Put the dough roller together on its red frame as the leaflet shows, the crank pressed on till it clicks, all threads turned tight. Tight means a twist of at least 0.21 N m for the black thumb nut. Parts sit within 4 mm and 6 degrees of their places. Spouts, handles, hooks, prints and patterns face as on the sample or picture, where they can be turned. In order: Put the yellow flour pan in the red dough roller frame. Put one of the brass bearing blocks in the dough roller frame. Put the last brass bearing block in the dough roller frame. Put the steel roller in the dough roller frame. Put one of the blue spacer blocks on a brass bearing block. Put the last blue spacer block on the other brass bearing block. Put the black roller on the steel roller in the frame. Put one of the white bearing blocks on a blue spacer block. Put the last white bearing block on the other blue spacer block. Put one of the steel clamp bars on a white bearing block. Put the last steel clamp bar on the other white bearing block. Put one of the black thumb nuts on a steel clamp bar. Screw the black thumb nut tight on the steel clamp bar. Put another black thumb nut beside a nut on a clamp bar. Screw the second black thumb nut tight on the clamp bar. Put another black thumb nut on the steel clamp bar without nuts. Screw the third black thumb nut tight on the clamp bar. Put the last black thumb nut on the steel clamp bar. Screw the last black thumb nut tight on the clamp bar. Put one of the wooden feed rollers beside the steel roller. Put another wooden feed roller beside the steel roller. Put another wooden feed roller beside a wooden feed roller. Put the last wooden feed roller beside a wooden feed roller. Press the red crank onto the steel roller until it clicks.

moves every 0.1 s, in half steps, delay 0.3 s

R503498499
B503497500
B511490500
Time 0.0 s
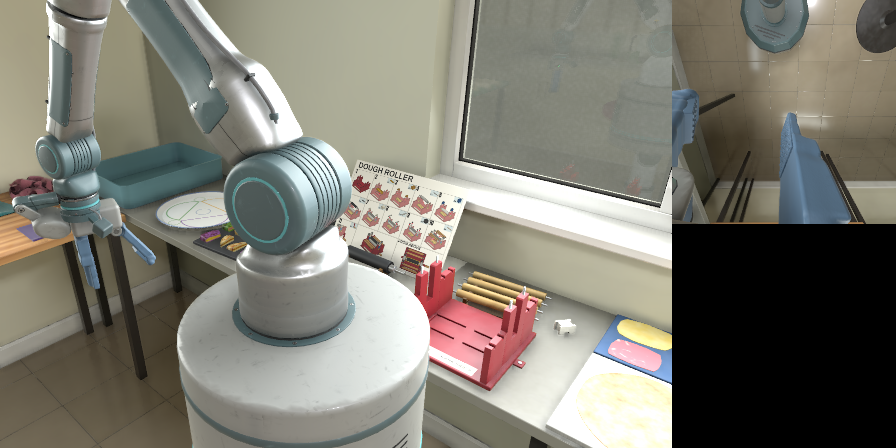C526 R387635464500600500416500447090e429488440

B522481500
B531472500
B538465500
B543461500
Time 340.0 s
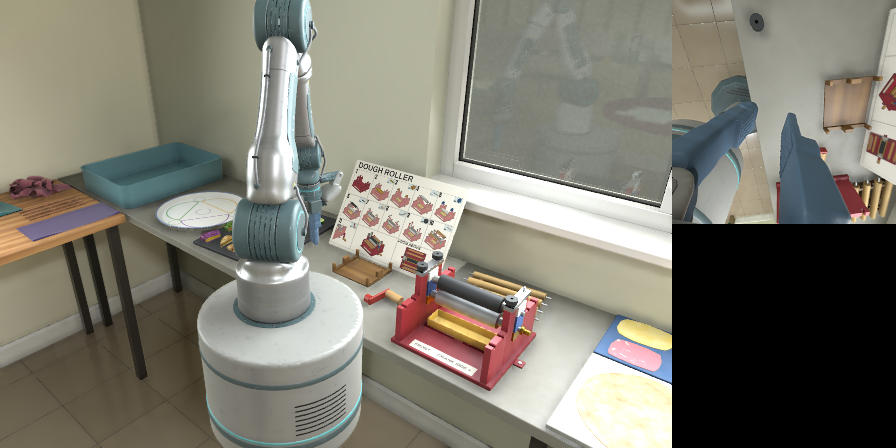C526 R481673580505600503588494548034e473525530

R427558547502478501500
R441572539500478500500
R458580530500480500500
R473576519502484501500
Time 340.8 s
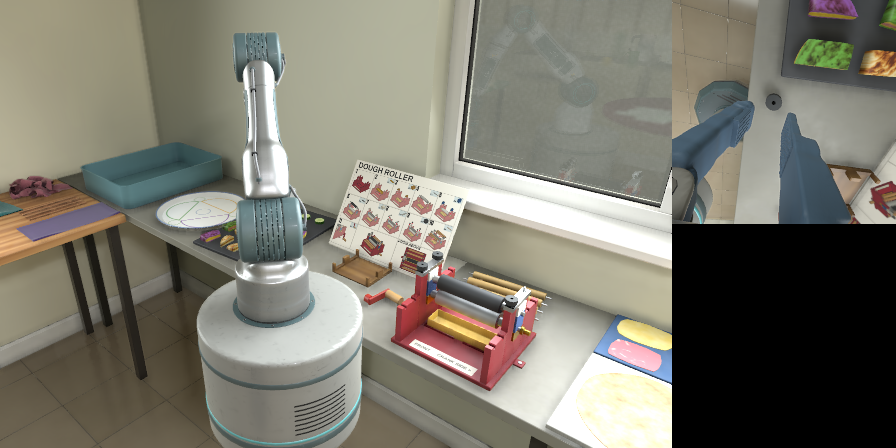C526 R452697599505600504569494572038e456545556

R500502497
hold
hold
R499498499
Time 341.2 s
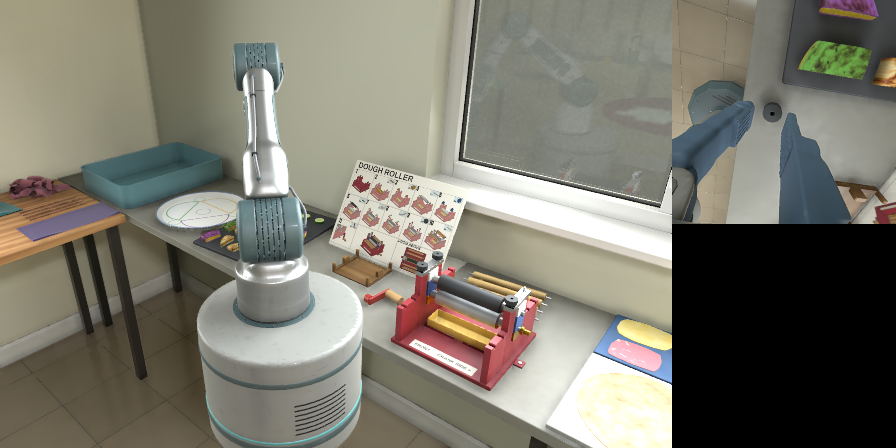C526 R452703599505600505567493574038e455550560

hold
hold
hold
R502498496
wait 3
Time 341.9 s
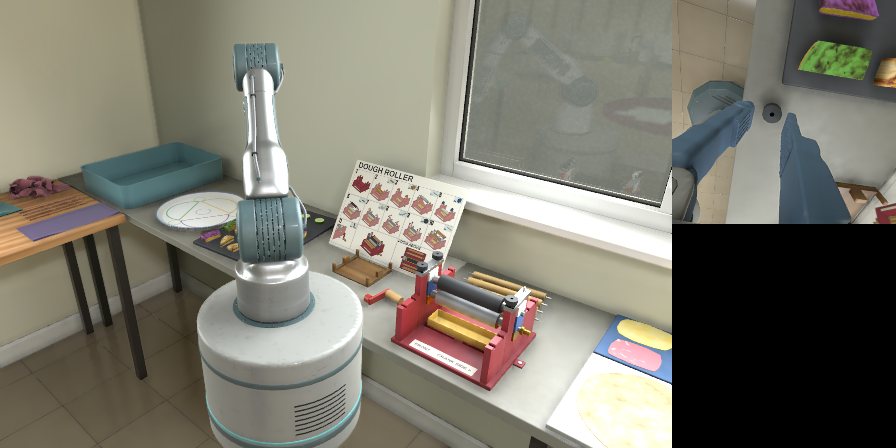C526 R452703599505600505567493574038e455550561

R500502497
R500508497
R500516497
R499522499500502500500
R499524499
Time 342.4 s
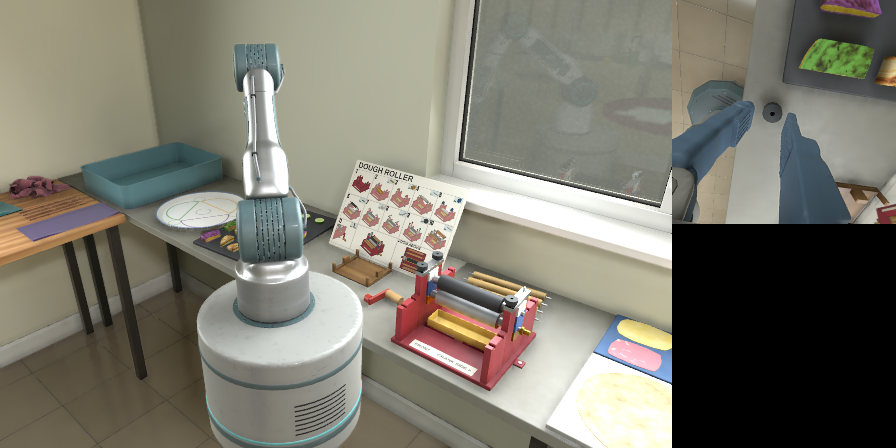C526 R452704599505600505567493574038e455550561

R499522499
R500514497
R500508497500500500477
R499502496
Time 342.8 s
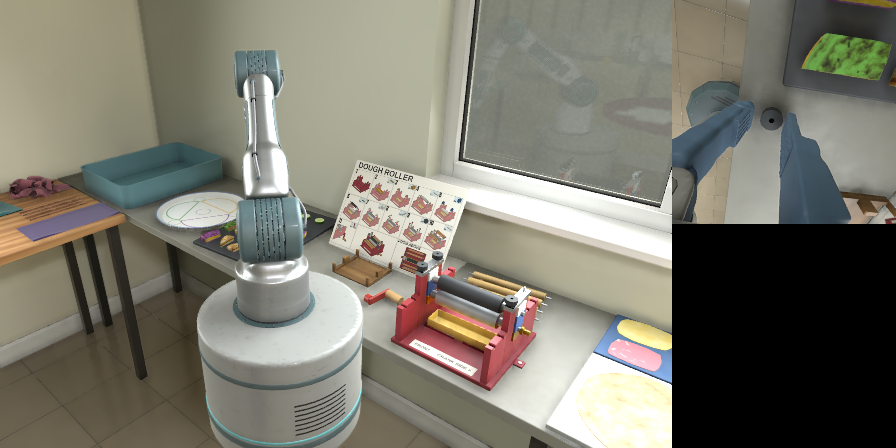C526 R452709599505600505568493573038e455554564

hold
hold
hold
hold
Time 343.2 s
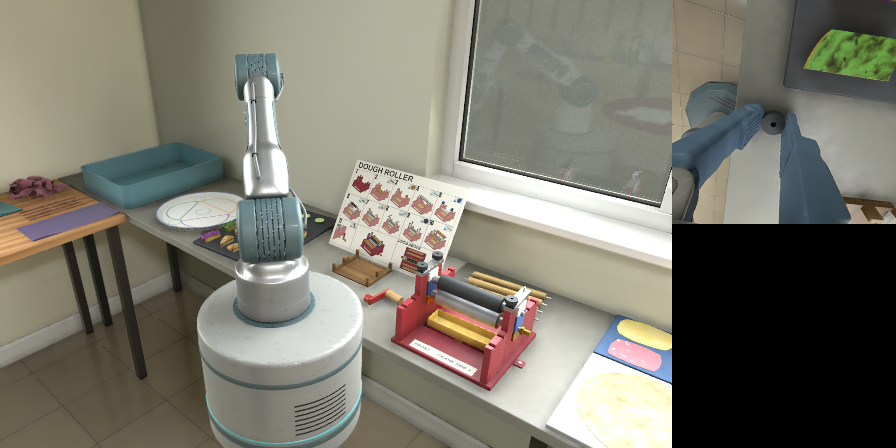C526 R452711599505600505568493573025e454556565

hold
R499492496500498500500
R499480496500496500500
R502458496500486500500
R507438493499476499500
R518420487497462500500
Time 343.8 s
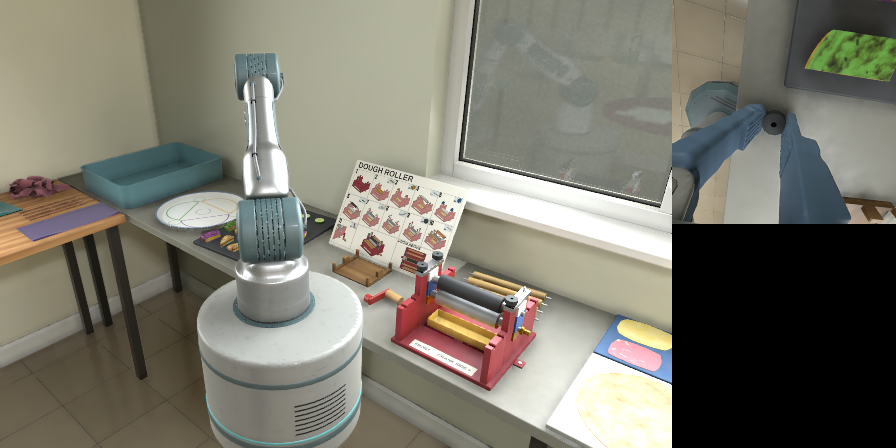C526 R452711599505600505568493573025e454556565

R526410482496448498500
R540412474496440498500
R552420465495436498500
R564430460495436498500
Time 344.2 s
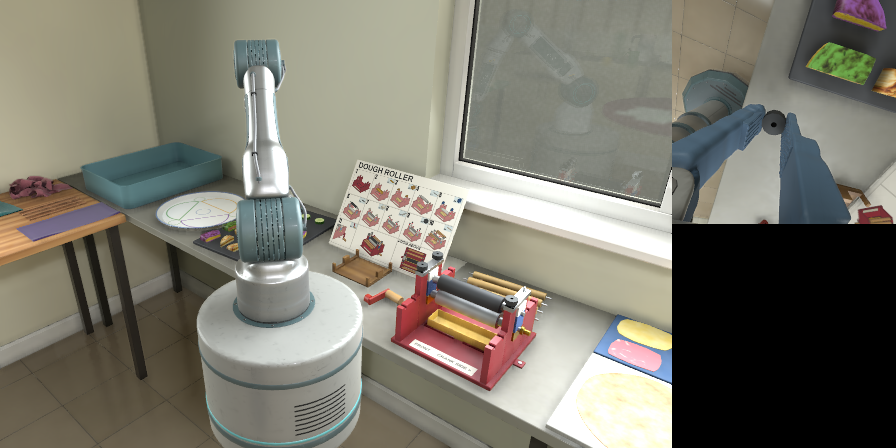C526 R453699598504600505553494584025e457546557

R574440455495438497500
R579454450496440498500
R583464447496440498500
R588470447496442497500
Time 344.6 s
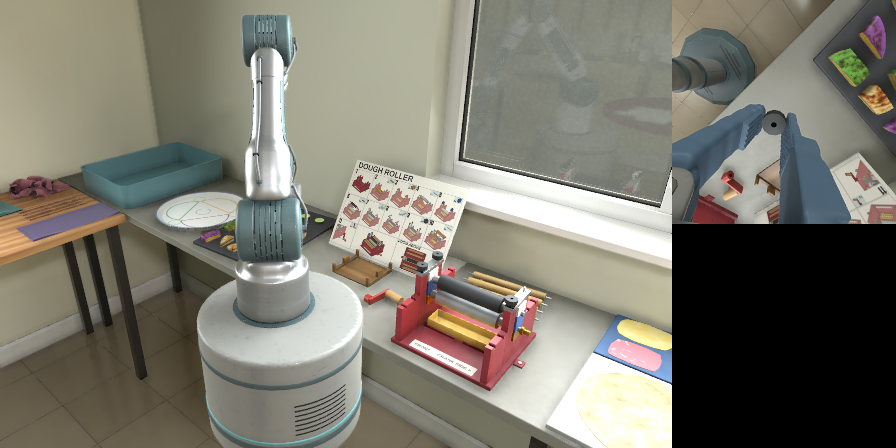C526 R465681591503600504509496599025e465533543

R588474444495446497500
R589478443494448498500
R590480444496448498500
R591482444497448498500
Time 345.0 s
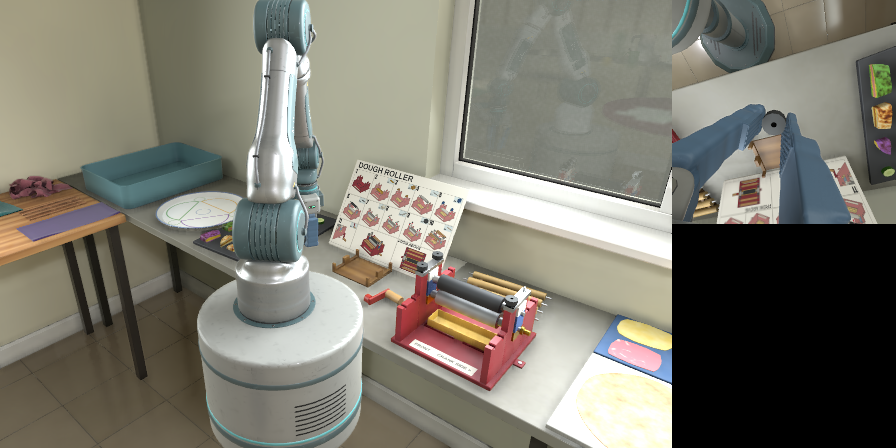C526 R483673581502600503465498594025e475526531

R591482444497448498500
R590480445497446497500
R590480445496446498500
R591482445496448498500
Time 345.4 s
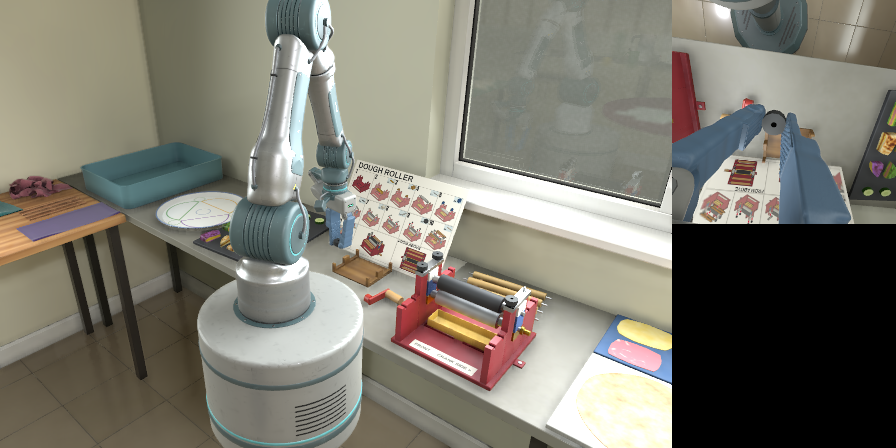C526 R503668569502600502432500573025e483523521

R593482445496448497500
R591480444497448497500
R591480445497448499500
R592482443496448499500
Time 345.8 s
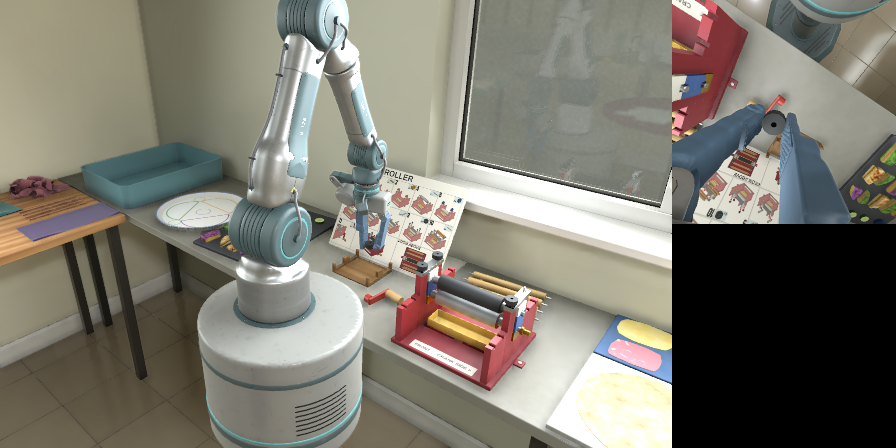C526 R522665557501600501409501541025e490521513

R594482444496448498500
R593480446496448500500
R592480445496446500500
R593482445496446499500
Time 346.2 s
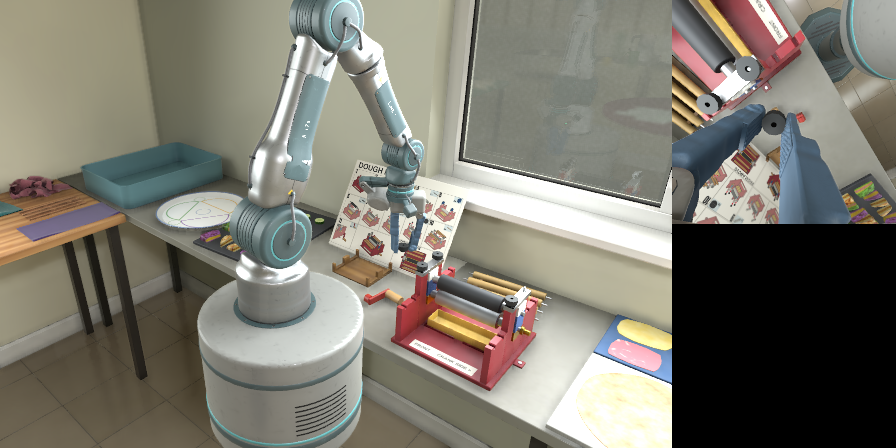C526 R542661545501600500400501503025e497521507

R592482445496448499500
R593480444498448499500
R592482443498446499500
R592484445497446501500
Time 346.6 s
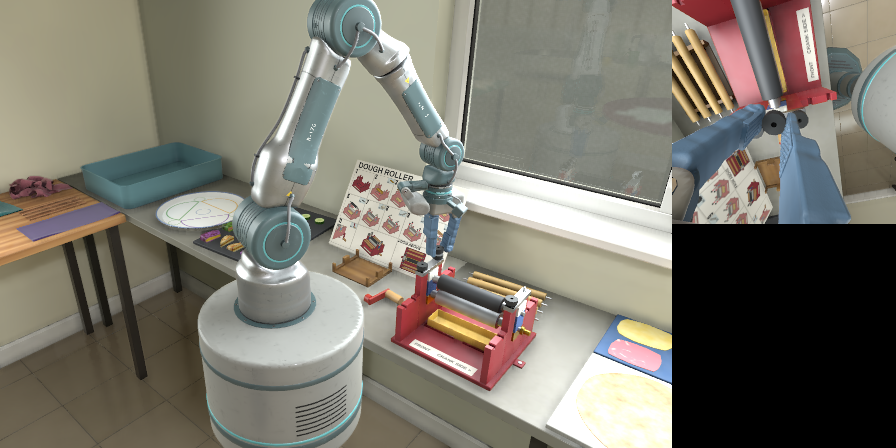C526 R562657534500600499407500464025e505523503

R591488447497446500500
R591494446497442500500
R588500447497440500500
R579514452498440501500
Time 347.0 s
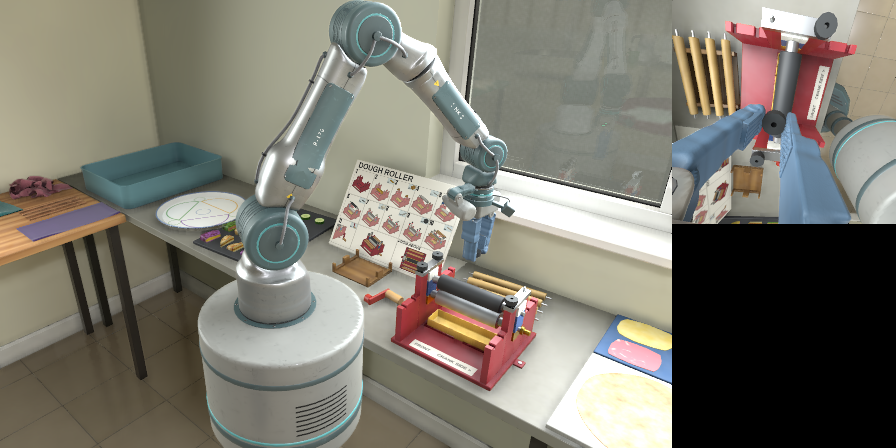C526 R582653522500600498428499430025e514526499

R567528459498442501500
R547538472497452499500
R528538482498466499500
R513526492498482498500
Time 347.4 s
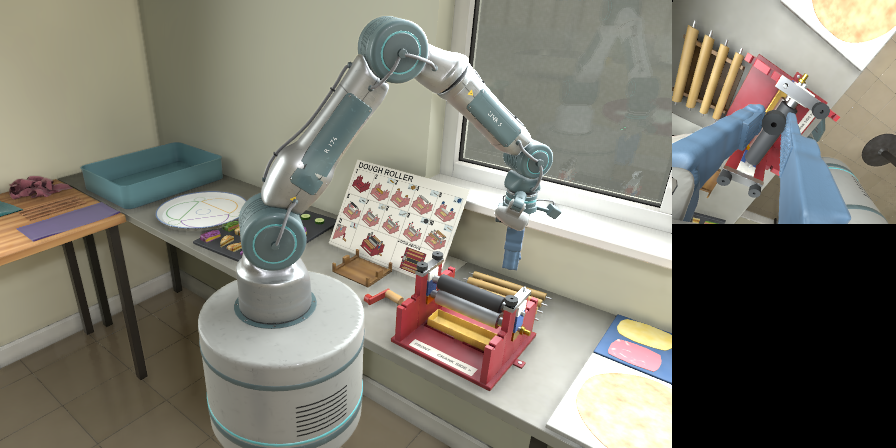C526 R602654511499600497465497406025e526533496

R502512498500494500500
R498504500500498500500
R498502500
hold
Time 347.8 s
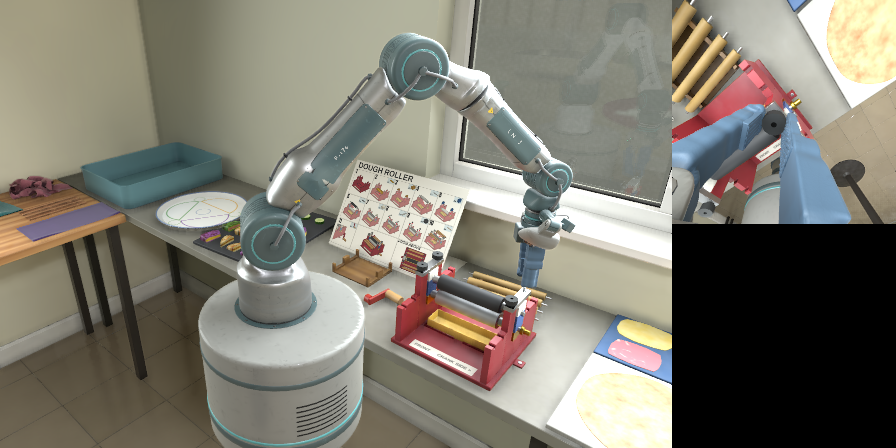C526 R610662506500600495491495400025e534539495

hold
hold
hold
R496498502
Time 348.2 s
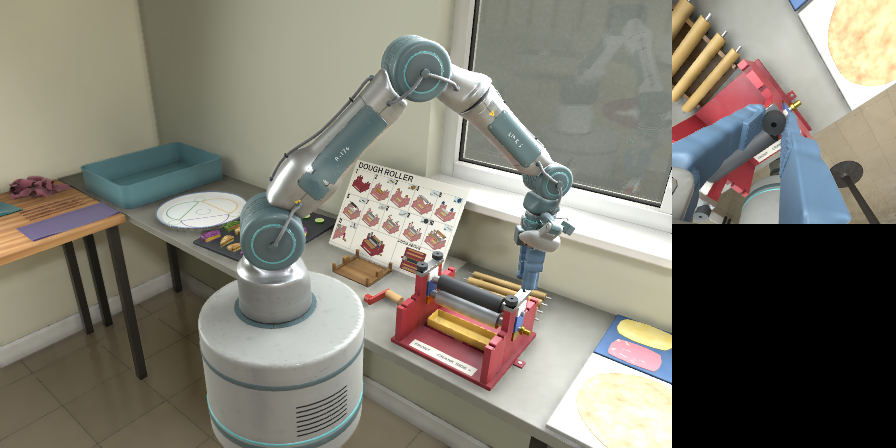C526 R610663506500600495492495400025e535540495

R494498503
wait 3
R494500505506500499500
R490504505510500499500
R492506503508500497500
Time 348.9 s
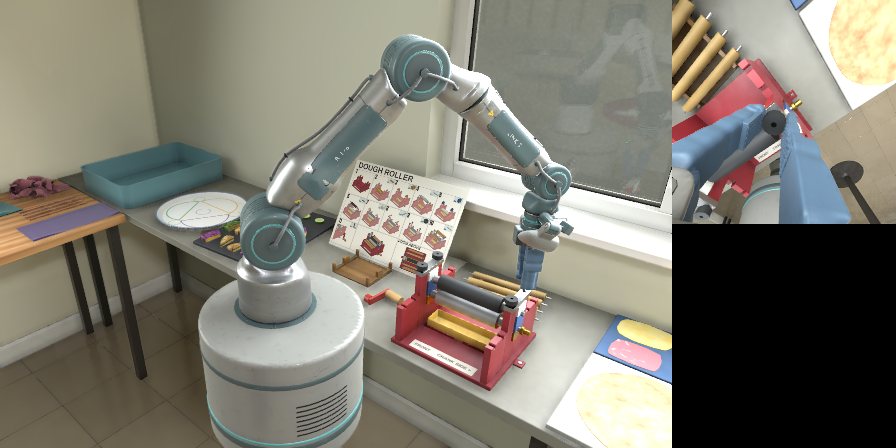C526 R609663506500600495492495400025e535540495

R496506500
R496512500
R498516500
R498512500
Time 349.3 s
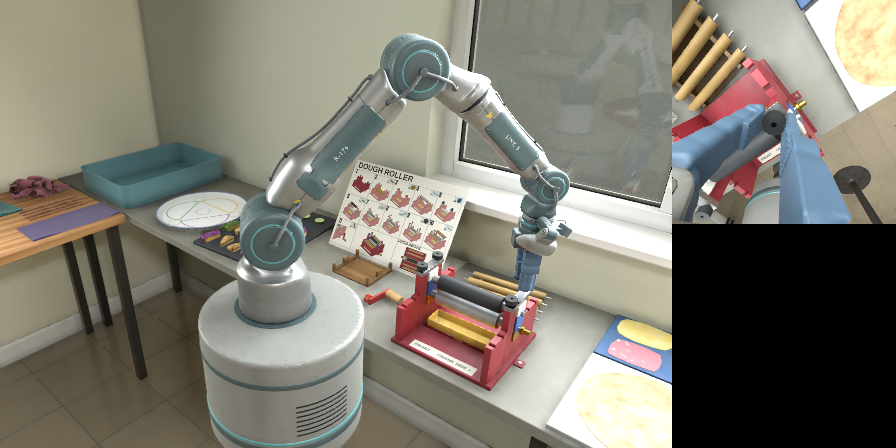C526 R608664507501600501492501400025e535539494

hold
R496500502
hold
R496500502500504500500
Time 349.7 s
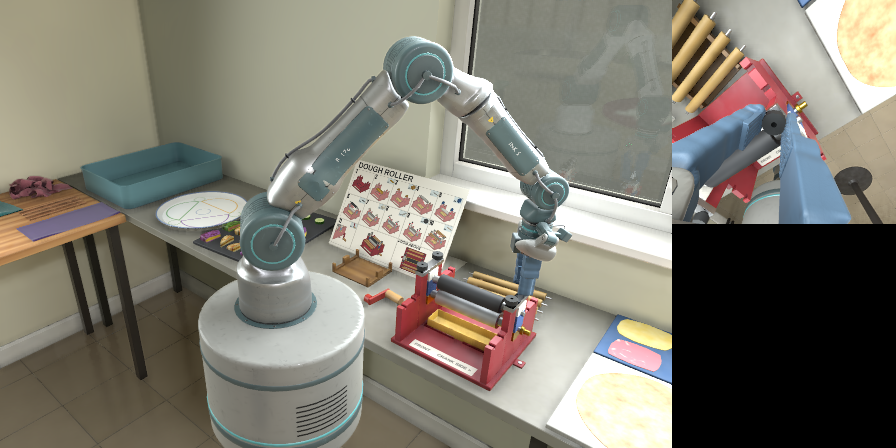C526 R608667507501600501492501400025e536541494

R494500502500532500500
R490500503500564500500
R489500506500590500500
R488500508500608500500
R490500510501616502500
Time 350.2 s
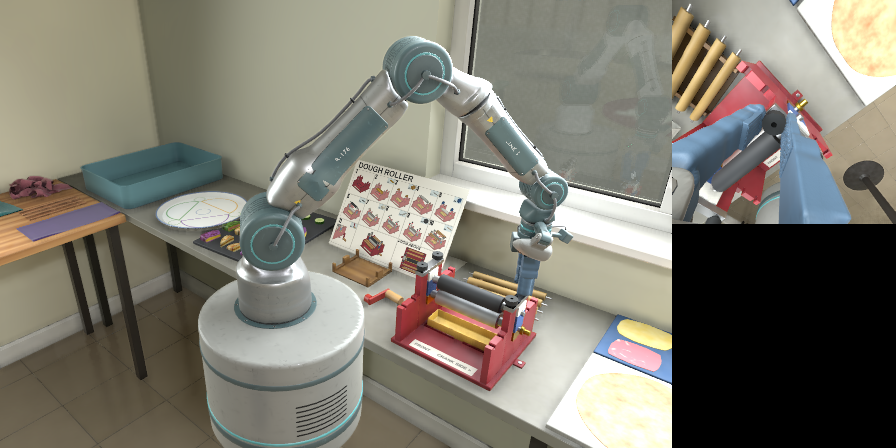C526 R608667507501600501476501403025e536541494

R492500512501616502500
R493500512500616500500
R496498514502618501500
R499498514502618502500
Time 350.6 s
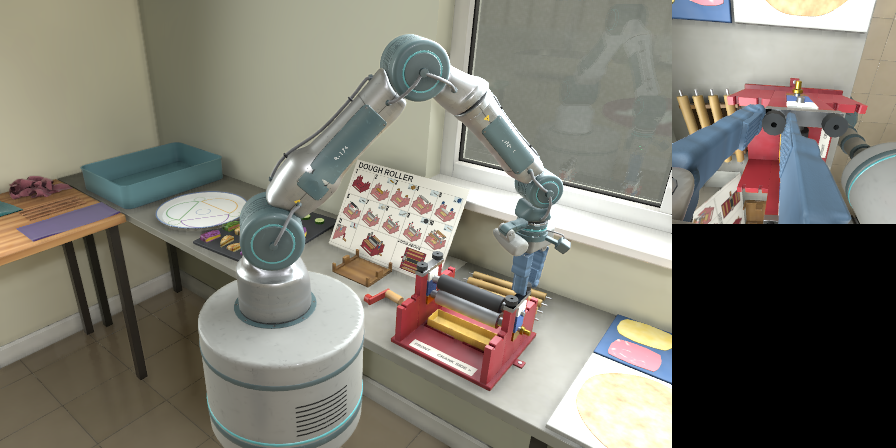C526 R606667509501600500414501450025e535540495

R502498512500616502500
R503498512502614500500
R504498509502616499500
R508498507501616502500
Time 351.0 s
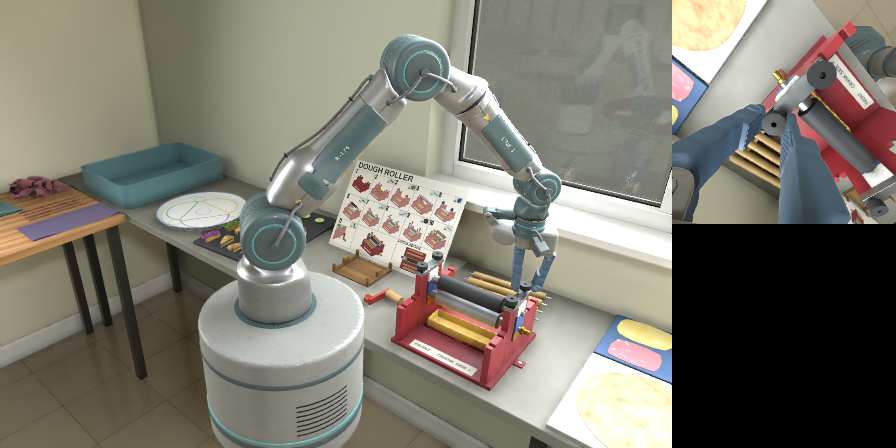C526 R607667512501600500406501535025e535540497

R507498503502616501500
R508498502500616500500
R508498500500616500500
R508498496502616498500
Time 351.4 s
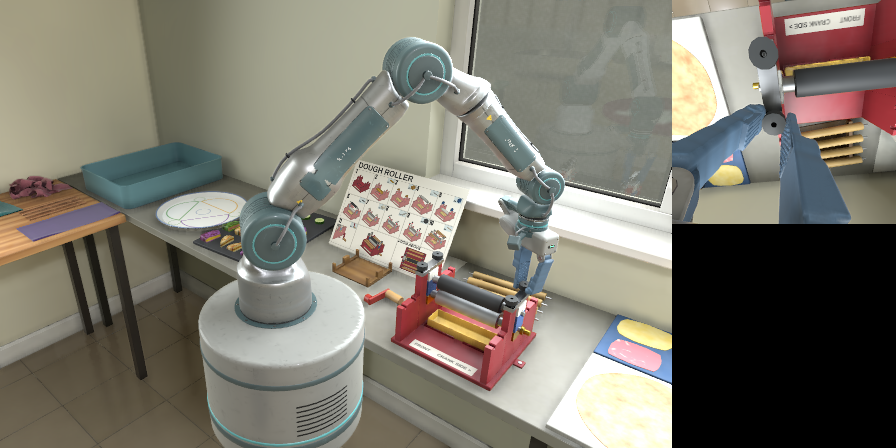C526 R609667513500600500456500590025e536541498

R507498495502616500500
R506498493500616500500
R503498490500616500500
R501498490500616500500
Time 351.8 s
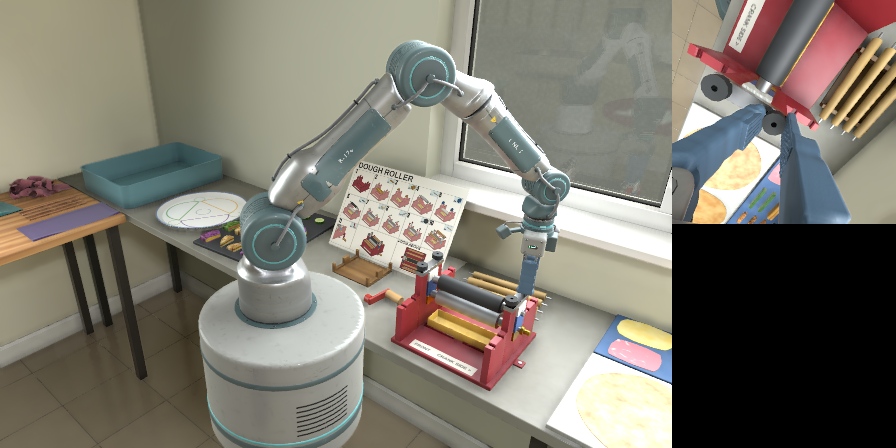C526 R611667512500600500550500586025e537543497

R497498489500616500500
R495498490500616500500
R493498490500616500500
R491498491500616500500
